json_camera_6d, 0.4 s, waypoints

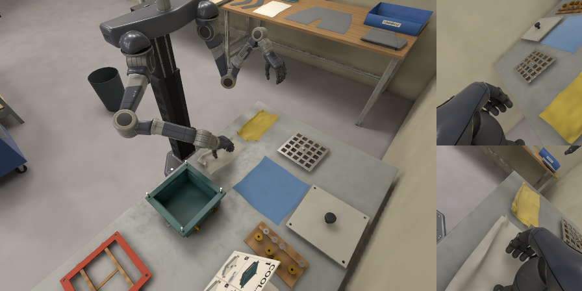R 13 33 1133, 5 64 76, 68 -58 45, 55, tips 15 12 125, 21 82 125, 4 82 126, -12 82 122, -27 84 109. L 295 -354 1218, 14 72 68, -59 -49 64, 55, tips 15 -12 124, 21 -82 126, 4 -82 126, -13 -83 122, -27 -84 109. Base. Camera 916, -5 -65 -76
{"right": {"position": [0.013, 0.033, 1.133], "rotation": [-0.733, -0.495, 0.468, 0.679, -0.584, 0.446], "gripper": 0.055, "thumb": [0.015, 0.012, 0.125], "index": [0.021, 0.082, 0.125], "middle": [0.004, 0.082, 0.126], "ring": [-0.012, 0.082, 0.122], "little": [-0.027, 0.084, 0.109]}, "left": {"position": [0.295, -0.354, 1.218], "rotation": [-0.798, 0.485, -0.357, -0.586, -0.491, 0.644], "gripper": 0.055, "thumb": [0.015, -0.012, 0.124], "index": [0.021, -0.082, 0.126], "middle": [0.004, -0.082, 0.126], "ring": [-0.013, -0.083, 0.122], "little": [-0.027, -0.084, 0.109]}, "base": [0.000, 0.000, 0.000]}

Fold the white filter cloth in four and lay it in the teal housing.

{"right": {"position": [0.016, 0.043, 1.149], "rotation": [-0.732, -0.494, 0.469, 0.680, -0.582, 0.446], "gripper": 0.055, "thumb": [0.015, 0.012, 0.125], "index": [0.021, 0.082, 0.126], "middle": [0.004, 0.082, 0.126], "ring": [-0.012, 0.082, 0.122], "little": [-0.027, 0.084, 0.109]}, "left": {"position": [0.295, -0.354, 1.218], "rotation": [-0.798, 0.485, -0.356, -0.586, -0.492, 0.644], "gripper": 0.055, "thumb": [0.015, -0.012, 0.124], "index": [0.021, -0.082, 0.126], "middle": [0.004, -0.082, 0.126], "ring": [-0.013, -0.083, 0.122], "little": [-0.027, -0.084, 0.109]}, "base": [0.000, 0.000, 0.000]}
